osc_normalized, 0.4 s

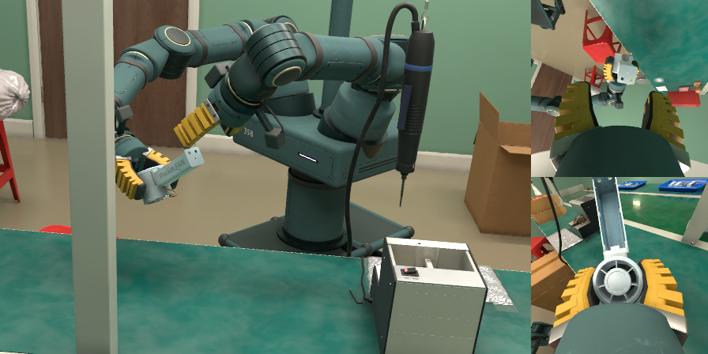R 697 219 135, -6 95 -31, 100 6 0, 52. L 677 329 260, 6 -66 -75, 99 10 0, 67. Camera 1327 1143 615, -64 -67 -38, -74 67 7

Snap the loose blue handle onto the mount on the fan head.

[0.000, -0.002, 0.002, 0.006, -0.001, 0.003, 0.04, 0.052, -0.055, -0.144, -0.018, 0.003, 0.004, -0.38]
